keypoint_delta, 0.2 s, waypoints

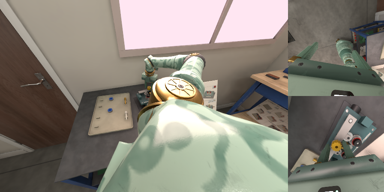R 41 477 627, -1 100 0, 90 1 -43, 40. L -494 166 -293, -1 100 0, 27 0 96, 110. Base. Head -74 42. Camera 591, 0 67 74, 100 0 0

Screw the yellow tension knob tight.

R501501499494499481505499519 L500500500 B500500500
